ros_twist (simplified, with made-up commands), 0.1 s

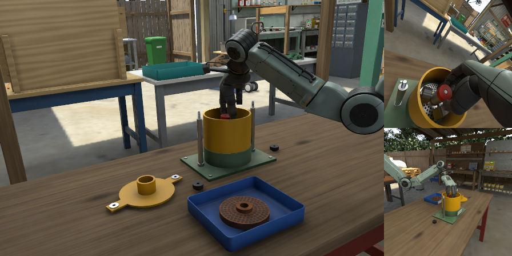R 752 12 161, 0 0 -100, 64 -77 0, 30, tips 10 30 147, 31 82 150, 8 78 148, -14 49 71. Camera 216 865 459, 60 -74 -32, -78 -62 -4

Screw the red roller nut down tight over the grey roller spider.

twist: {linear: {x: -0.001, y: 0.006, z: 0.003}, angular: {x: -0.02, y: 0.02, z: 0.00}}
gripper: {position: 0.015}
thumb: {thumb_x: 0.017, thumb_y: 0.001, thumb_z: -0.001}
index: {index_x: 0.000, index_y: 0.000, index_z: 0.000}
middle: {middle_x: 0.000, middle_y: 0.000, middle_z: 0.000}
ring: {ring_x: 0.000, ring_y: 0.005, ring_z: -0.014}
